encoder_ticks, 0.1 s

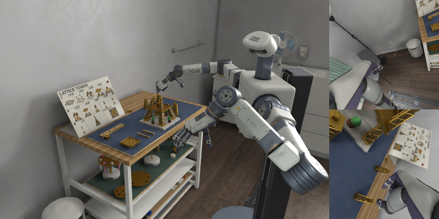R joints 89 89 -98 82 79 -38 -51, 525 -690 134, 22 -66 -72, 83 52 -23, 18, tips 15 24 124, 15 70 126, 6 43 74, -10 40 66, -22 39 60. L joints 19 81 16 131 83 -94 39, 405 363 299, 0 0 -100, -100 0 0, 96, tips 15 12 123, 21 -106 124, 4 -106 125, -13 -107 122, -28 -104 102. Torso joints 657. Base. Camera 530 1212 806, -2 -92 -40, -100 2 1
3062,3065,938,2986,2943,1614,1465,18,15,24,124,15,70,126,6,43,74,-10,40,66,-22,39,60,2268,2974,2228,3542,2987,980,2487,96,15,12,123,21,-106,124,4,-106,125,-13,-107,122,-28,-104,102,657,0,0,2048

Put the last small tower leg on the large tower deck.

3024,3053,924,2865,3217,1684,1111,19,15,24,124,15,70,126,6,44,74,-10,40,65,-21,40,59,2267,2974,2229,3542,2987,980,2487,96,15,12,123,21,-106,124,4,-106,125,-13,-107,122,-28,-104,102,657,0,0,2048
